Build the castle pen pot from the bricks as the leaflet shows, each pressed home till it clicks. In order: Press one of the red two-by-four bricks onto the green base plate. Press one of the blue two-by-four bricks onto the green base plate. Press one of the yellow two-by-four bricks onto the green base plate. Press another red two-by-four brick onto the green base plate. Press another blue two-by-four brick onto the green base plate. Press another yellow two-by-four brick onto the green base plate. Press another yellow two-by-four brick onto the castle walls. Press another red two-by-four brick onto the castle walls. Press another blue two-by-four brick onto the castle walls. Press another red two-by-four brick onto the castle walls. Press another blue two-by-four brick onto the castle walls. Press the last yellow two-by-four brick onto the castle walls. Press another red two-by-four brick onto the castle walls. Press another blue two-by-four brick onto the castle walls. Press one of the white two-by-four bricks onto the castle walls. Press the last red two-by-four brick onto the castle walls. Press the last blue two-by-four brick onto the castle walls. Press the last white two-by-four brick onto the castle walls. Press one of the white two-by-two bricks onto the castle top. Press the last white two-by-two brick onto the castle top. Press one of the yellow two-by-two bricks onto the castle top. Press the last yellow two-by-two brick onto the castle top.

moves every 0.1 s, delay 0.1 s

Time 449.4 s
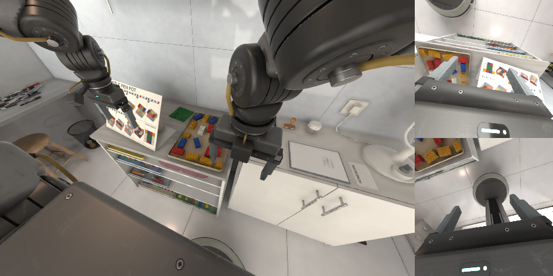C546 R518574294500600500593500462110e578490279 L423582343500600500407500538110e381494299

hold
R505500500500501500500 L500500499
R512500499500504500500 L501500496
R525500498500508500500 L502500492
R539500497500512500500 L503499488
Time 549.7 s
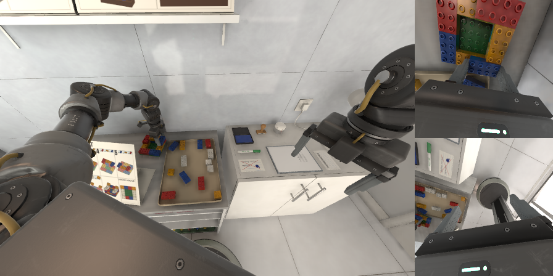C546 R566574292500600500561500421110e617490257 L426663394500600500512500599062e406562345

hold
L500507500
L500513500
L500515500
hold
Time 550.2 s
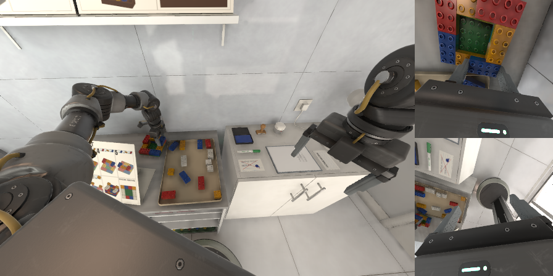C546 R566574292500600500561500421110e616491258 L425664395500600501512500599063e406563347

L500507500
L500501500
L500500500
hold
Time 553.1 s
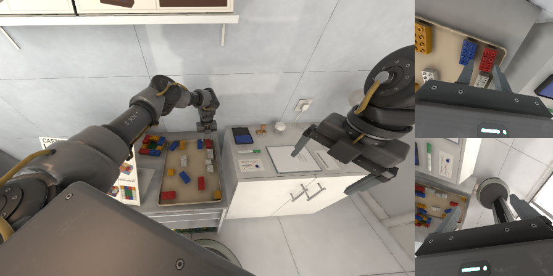C546 R566574292500600500561500421110e616490257 L498659394500600500599500516042e463560351

L501507500501501500500
hold
hold
hold
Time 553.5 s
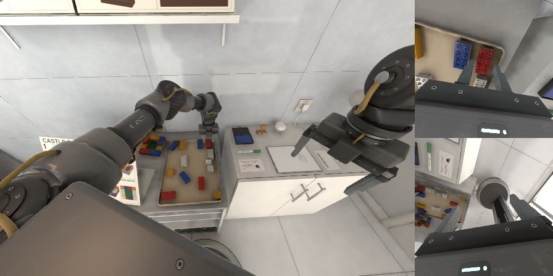C546 R566574292500600500561500421110e617490257 L500662394500600500599500513042e466563350

hold
L499503500
L499507500
L499511500
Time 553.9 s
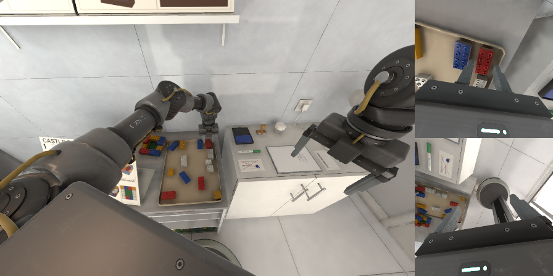C546 R566574292500600500561500421110e617490257 L500663394500600500599500514042e466563350

L500513500
L500511500e504515497
L500508499e502513498
L499504500
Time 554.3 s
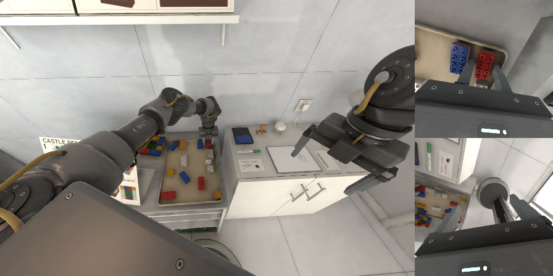C546 R566574292500600500561500421110e617491257 L499668394500600500599500514042e467568349

hold
hold
L501499500500500500477
hold
L500500500
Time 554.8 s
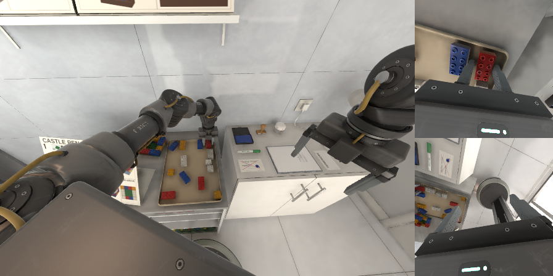C546 R566574292500600500561500421110e617490257 L500669394500600500599500513042e468570348

hold
hold
hold
L500490500
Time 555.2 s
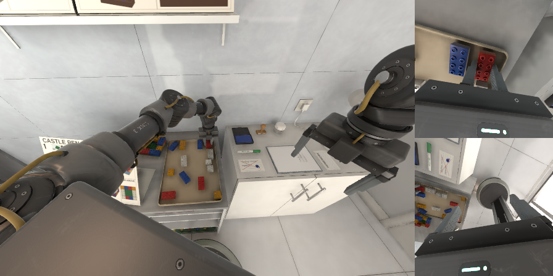C546 R566574292500600500561500421110e617490257 L500669394500600500599500513030e468570348

L499479499
L493470499
L484469497499502500500
L469475494499504500500
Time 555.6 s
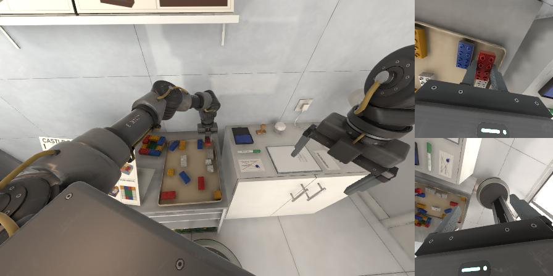C546 R566574292500600500561500421110e617490257 L497659393500600500599500513030e463563350

L454485491500504500500
L445493489500505499500
L443498489499506499500
L442500489499506500500
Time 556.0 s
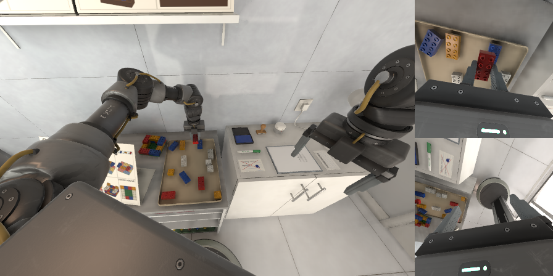C546 R566574292500600500561500421110e617490257 L477654389500600500600500506030e440555353

L444500489500505501500
L442500488500505501500e449491490
L443500489500506500500
L443500489499506500500
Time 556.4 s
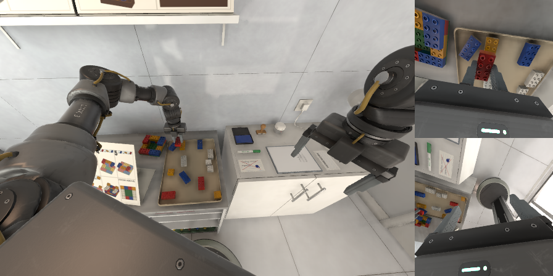C546 R566574292500600500561500421110e617491257 L453654384500600500600500498030e417552350

L443500489499506500500e452503481
L449500491500505500500
L456501492500504500500
L472501495
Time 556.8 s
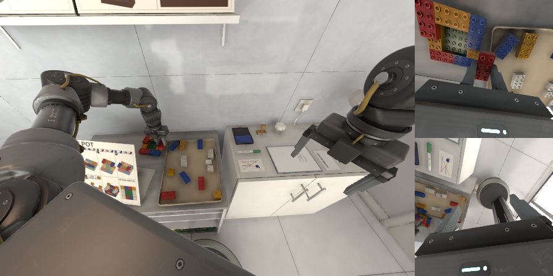C546 R566574292500600500561500421110e617491257 L430654379500600500599500489030e397552341

L486503497500501501500
L495505499500501501500
L499507500
L500505500
